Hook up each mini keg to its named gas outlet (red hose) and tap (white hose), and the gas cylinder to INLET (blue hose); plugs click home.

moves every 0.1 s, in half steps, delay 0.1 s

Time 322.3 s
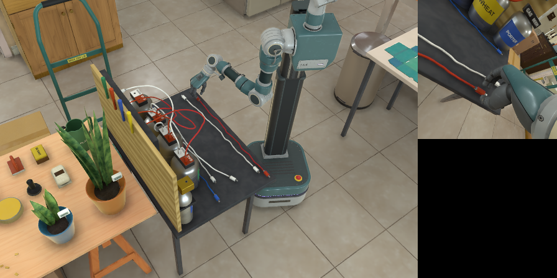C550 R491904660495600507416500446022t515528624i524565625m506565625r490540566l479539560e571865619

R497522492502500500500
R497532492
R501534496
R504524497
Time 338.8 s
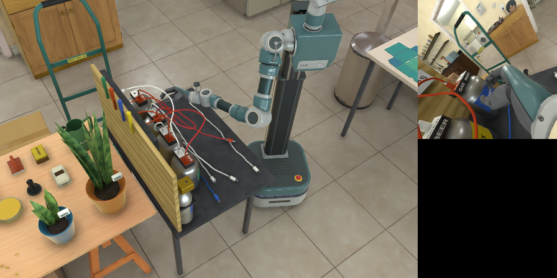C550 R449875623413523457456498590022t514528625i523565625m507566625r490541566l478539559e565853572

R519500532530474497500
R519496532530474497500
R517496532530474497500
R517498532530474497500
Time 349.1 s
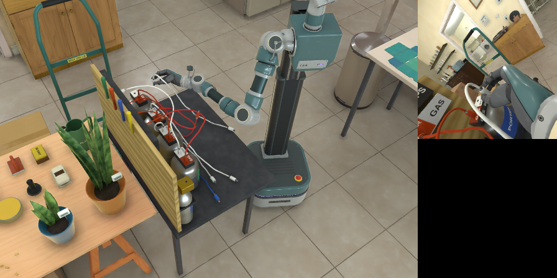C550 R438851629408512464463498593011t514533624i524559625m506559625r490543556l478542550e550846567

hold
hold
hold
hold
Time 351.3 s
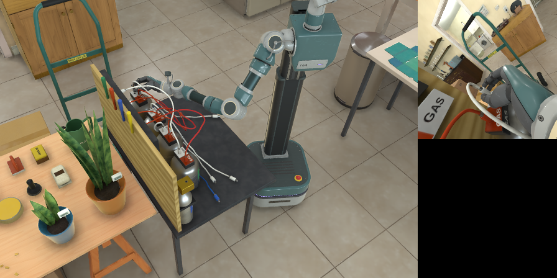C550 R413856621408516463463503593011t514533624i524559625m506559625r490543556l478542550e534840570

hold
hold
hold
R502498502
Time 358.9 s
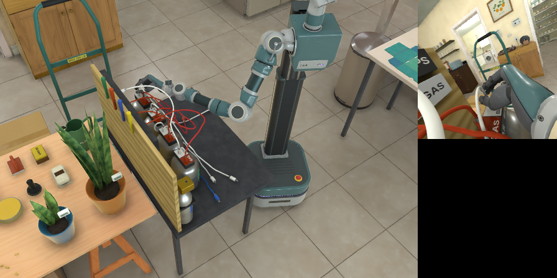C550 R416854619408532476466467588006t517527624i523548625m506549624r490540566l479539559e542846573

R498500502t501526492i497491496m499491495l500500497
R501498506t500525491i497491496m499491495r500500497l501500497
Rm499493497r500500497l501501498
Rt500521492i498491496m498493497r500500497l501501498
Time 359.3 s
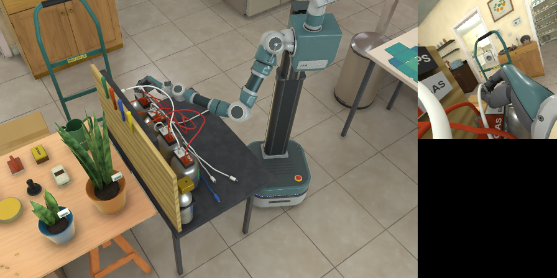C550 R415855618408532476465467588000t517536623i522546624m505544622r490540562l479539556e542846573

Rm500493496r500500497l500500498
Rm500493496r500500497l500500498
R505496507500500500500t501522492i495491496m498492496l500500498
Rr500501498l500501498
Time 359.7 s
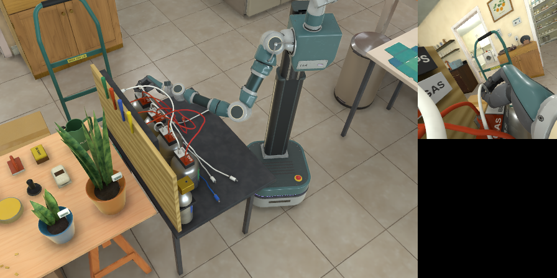C550 R415854618408532476465467588000t517537623i525545624m506543622r490540559l479540553e542846573

hold
R505498505t501522491r500501499l500501499
hold
Rt500516493i497495497m499497497
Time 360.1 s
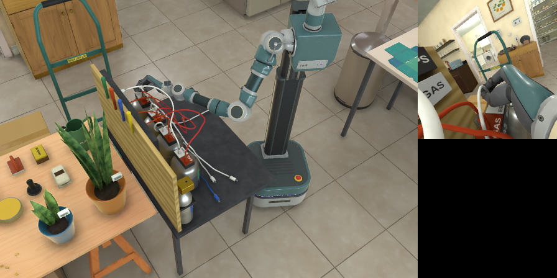C550 R415854618408532476465467588000t517538623i524545624m506543623r491541557l479541552e542846573

R505498503t499501499i500508501m501511501r499500503l500500503
R504500501t498486501i502524503m502526503r500499504l501497505
R504500499t498483502i501524502m502526503r500499508l501498506
R504498497t498483501i500520499m499518501l500499504
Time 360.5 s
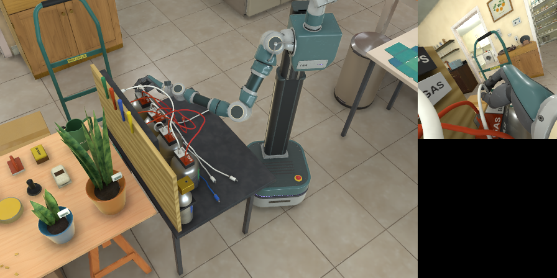C550 R415855619408532476466467588013t516531624i525559627m507560625r490540561l479539555e542846573

R504498497r500501503l500500503
Rt500498500i499504499r500501501
Rl500500501
R502498502t500502500
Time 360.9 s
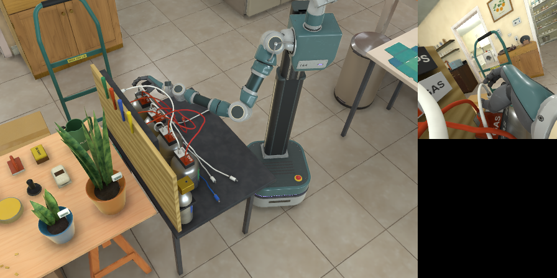C550 R416855618408532476465467588037t515520624i523573625m506572625r490540566l479539559e542846573

hold
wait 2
R520496509
R543492518
R564498525e536508486
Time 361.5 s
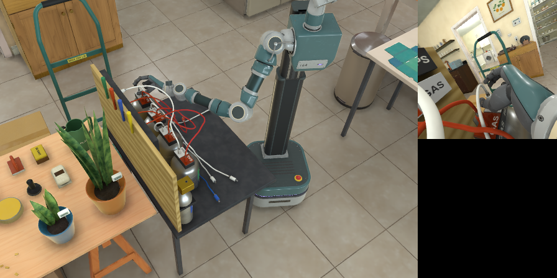C550 R419854619408532476465467588036t515521624i523573625m506572625r490541566l479539559e545847572

R578508531e552518496
R578534531
R569562528
R556586522
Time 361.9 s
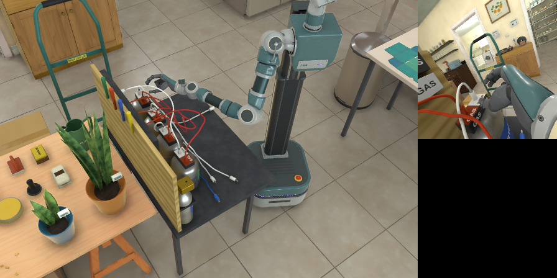C550 R435860625408532476465467588036t515521624i523573625m506572625r490541566l479539559e559854576

R549596519
R537574517
R518534509
hold
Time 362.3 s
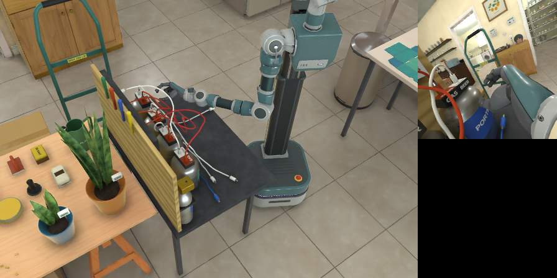C550 R442874629408532476466467588036t515521624i523573625m506572625r490541566l479539559e571862591

hold
hold
hold
hold
R502496502
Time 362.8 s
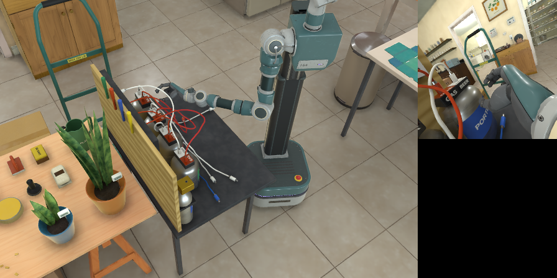C550 R441875628408532476466467588036t515521624i523573625m506572625r490541566l479539559e572862593

hold
hold
R519504519504492497500t500501500m500499500
R532508538509482495500t500505500i500496500m500495500
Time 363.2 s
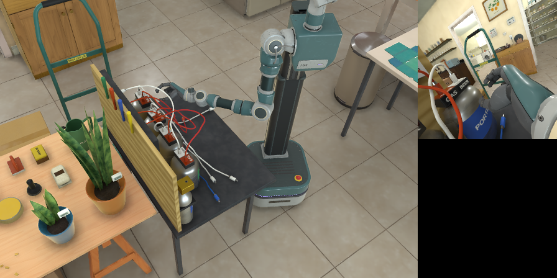C550 R442875629409533475464466587036t515521624i523573625m506572625r490541566l479539559e573862594

R529506542515474492500e528516581
R515502532517468489500t500504500i500496500m500495500e511510569
R508500525519466489500t500501500m500499500e496506555
R510500523519468489500t500506499i500497500m500497499e491504546
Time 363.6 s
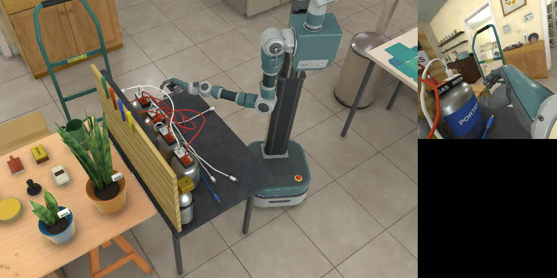C550 R447876636419543461444460573026t515526624i523568625m506566625r490541566l479539559e576865609

R512496523521468491500t500501500i500498500m500499500e485502537
R513496520521468491500t500504499i500498499m500497499e481500535
R515498518521468491500t501511497i500494498m500494498r500500497l500501498e484498541
R517498516521468491500t500501500i501500500m500499500r499500500l501500500e484498541
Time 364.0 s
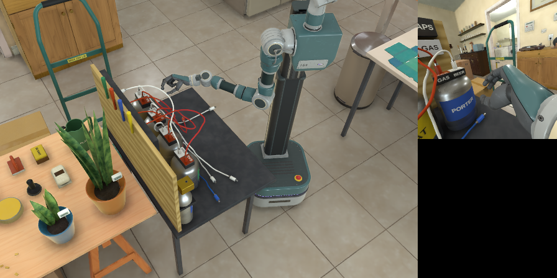C550 R450876640432555451427456551016t515532623i523564624m506563624r490541565l478539559e574865617

R520498513521468493500t500504499i500498500m500499499r500500499l500500499e489496548
R522498509521466495500t499493502i500502501m500504501r500500502l500500501e495494559
R523498507520466497500
R525498506520466497500
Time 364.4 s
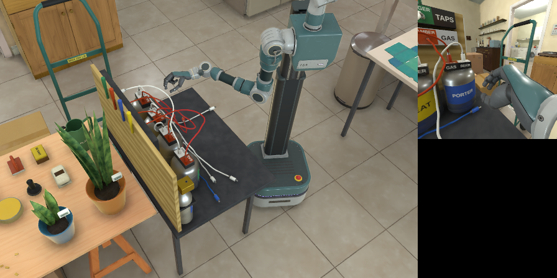C550 R454876642447565445415453525020t515530624i524564625m506565625r490540566l478539559e573864628

R527498504520466497500e490492538
R528496500520466499500e484494525
R528496496518466499500e489492532
R530496495518466499500e494488543
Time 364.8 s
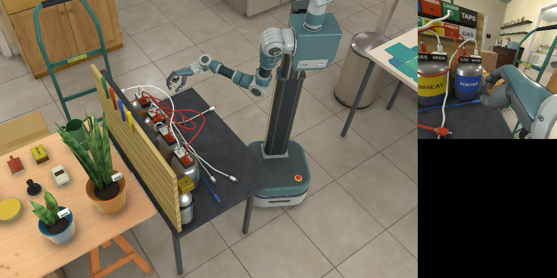C550 R460876642462574444412452497022t515528624i524565625m506565625r490540566l478539559e571862636

R531496493516464502500
R531498489514464502500
R528498488514464502500
R528496486516464502500
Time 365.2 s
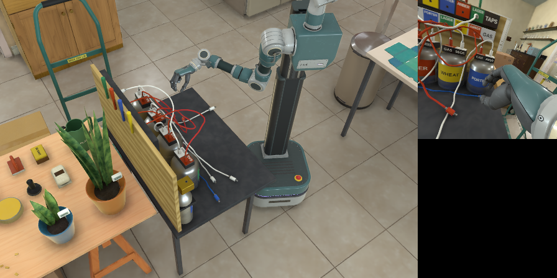C550 R467876641476580445417454469022t515528624i524565625m506565625r490540566l478539559e571859644

R528496486514464502500
R528496484514464502500
R526496482515462504500
R523498478515462504500
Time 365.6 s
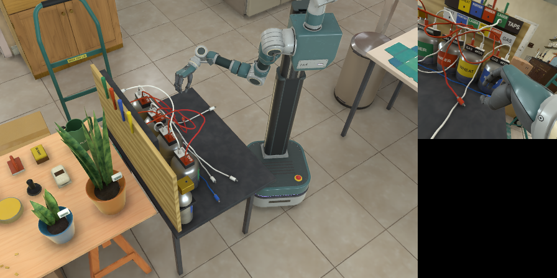C550 R472876638488586450429457444022t515528624i524565625m506565625r490540566l478539559e569856651

R519500479512464502500
R517500477514464502500
R513502478515464504500
R511504478515464504500
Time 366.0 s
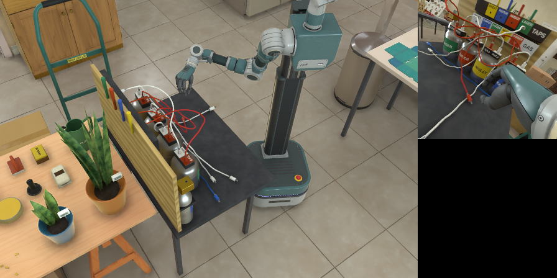C550 R476876634499590457448463423022t515528624i524565625m506565625r490540566l478539559e564853656

R509504476515464504500
R506504475515464504500
R502506475515464504500
R500508476515464504500
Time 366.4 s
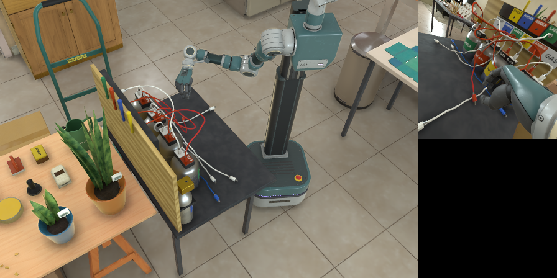C550 R477878630506594468471471409022t515528624i524565625m506565625r490540566l478539559e557850659

R496508476515464504500
R494508477515464504500
R493510481517464504500
R491514483517464504500
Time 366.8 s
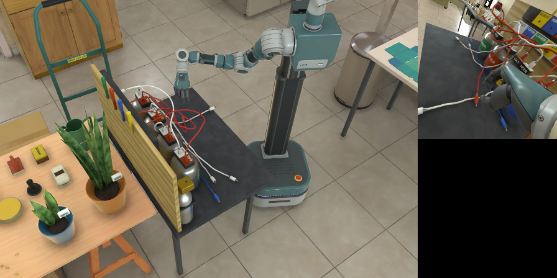C550 R476880626511598481497481402022t515528624i524565625m506565625r490540566l478539559e548846660

R494516487518466501500e453472509
R498518490520468501500e457462521
R501524496521468503500e460466514
R503528495519470503500e464476501
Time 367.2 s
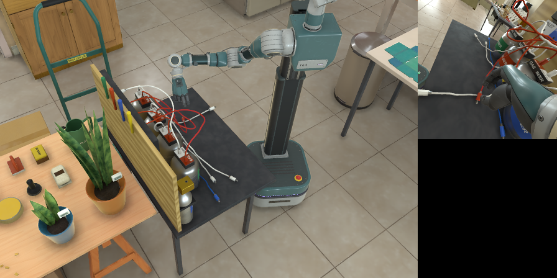C550 R475884625512599497522495402022t515528624i524565625m506565625r490540566l478539559e539840663

R503520495512480500500e475490494
hold
hold
hold
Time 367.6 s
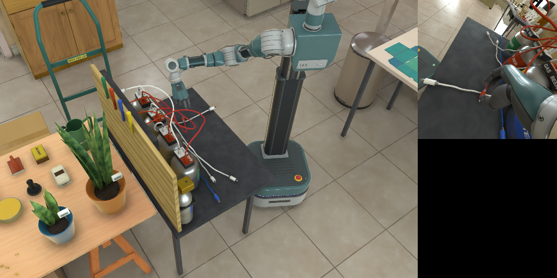C550 R475887624512599504530500405022t515528624i524565625m506565625r490540566l478539559e537838663

hold
hold
R501500496
R501500496
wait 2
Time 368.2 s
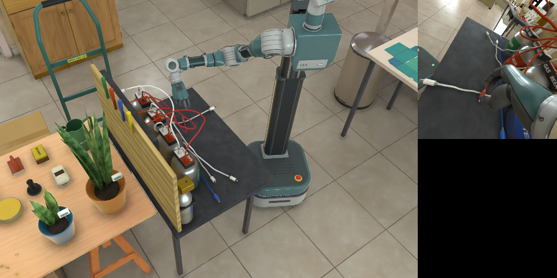C550 R475887624512599504530500405022t515528624i524565625m506565625r490540566l478539559e537838662

R496512472490500516500
R488524447482500529500
R486530435479500534500
R486530437479500532500
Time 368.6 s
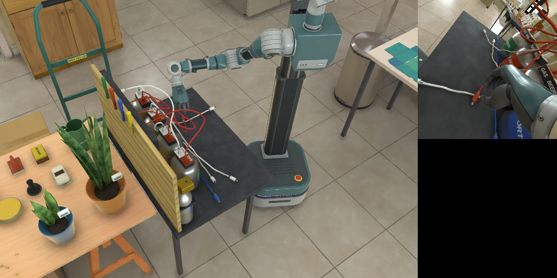C550 R472891615496600494530495405022t515528624i524565625m506565625r490540566l478539559e541844659

R486534437480502529500
R487536439482502527500
R487538443485504522500
R488540449487504518500
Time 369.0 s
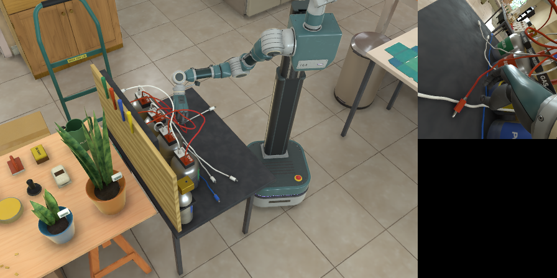C550 R468899602478596481530488405022t515528624i524565625m506565625r490540566l478539559e546850652

R495542464492502511500
R505544479
R525536490502502498500
R545524493505502493500
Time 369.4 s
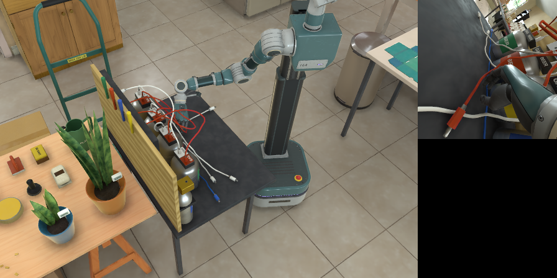C550 R468908597474594478530486405022t515528624i524565625m506565625r490540566l478539559e549854648

R563510488504504489500
R569504477506506487500
R567502461506508485500e541514490
R561502448505510483500e533516479
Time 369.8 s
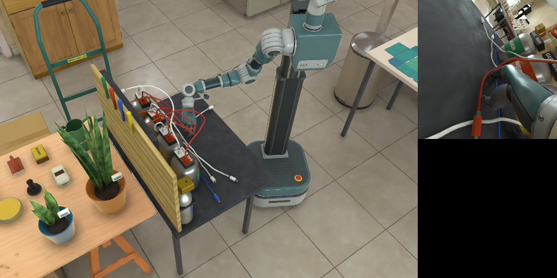C550 R482909593481597483525488404022t514528624i524565625m506565625r490540566l478539559e558856648

R551502438505510483500t501500500e524516472
R541500435506510485500
R528494443506508487500t502501500
R518484461506506487500
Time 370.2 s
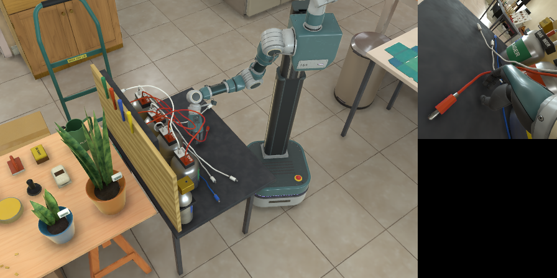C550 R490909582490599488517490402022t514528624i524565625m506565625r490540566l478539559e561858644

R513466492510504484500
R515452518513502480500
R527444528514500476500
R536446525514500476500
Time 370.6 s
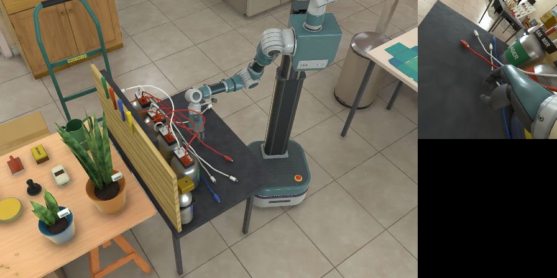C550 R495900582505600497513496401021t516529624i524565625m506565625r490540566l478539559e558857645

R527464516512500484500t499500500
hold
hold
hold
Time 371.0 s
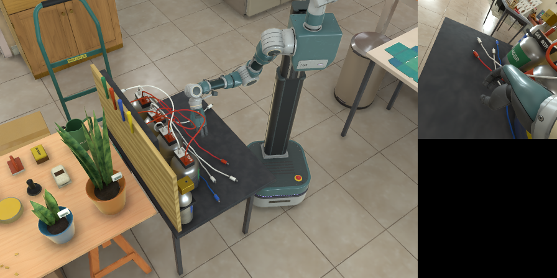C550 R498896585512599502513500401021t515529624i524565625m506565625r490540566l478539559e556856647

hold
R523488480506512499500e516510485
R543478465514524496500
R552472468521526495500
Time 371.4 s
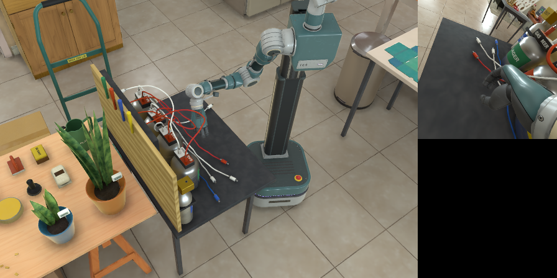C550 R501894582513599504508503400021t515529624i524565625m506565625r490540566l478539559e558857646

R546472483527524494500e498498502
R545476489532522495500e484490515
R545480487532522497500e476488518
R549488478528524500500e479490511
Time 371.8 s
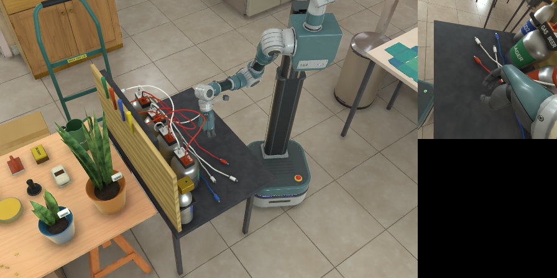C550 R512889579519595523489526404021t515529624i524565625m506565625r490540566l478539559e558857647

R552494472525526504500e483494507
R555504463522528511500e480494503
R552510456517528518500e476494500
R548518446510526523500e475496494
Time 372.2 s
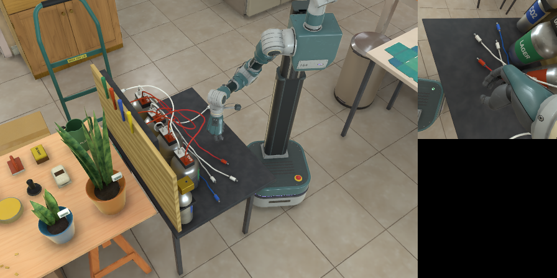C550 R523889572518592535468539413021t515529624i524565625m506565625r490540566l478539559e554855648

R545522438504522526500e487504480
R536524432492520526500e490506477
R524524432481516521500e501508482
R507522442472508512500e510504498
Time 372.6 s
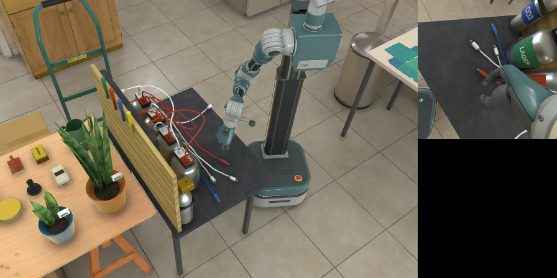C550 R529894558506595529450528418021t515529624i524565625m506565625r490540566l478539559e552856644

R493518457466502503500e503492518
R482512474465498495500e484478539
R474510488464496491500e483474545
R471526498468498491500e498480541
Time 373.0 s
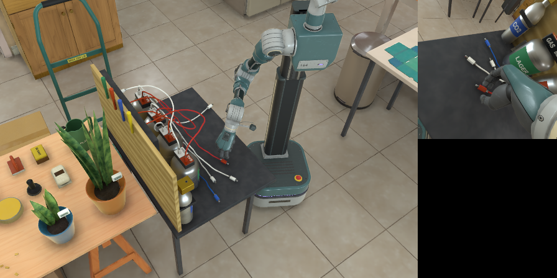C550 R526897550507600506451509413021t515529624i524565625m506565625r490540566l478539559e551853649

R476540502475500494500e509488531
R488532504485502496500e507494517
R496512503e503496506
hold
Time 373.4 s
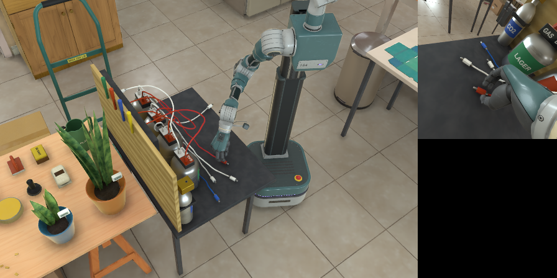C550 R523903550511599494451500413021t515529624i524565625m506565625r490540566l478539559e552852654

hold
hold
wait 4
R502508498503506508500e501504494
R503514493506512515500e506510487
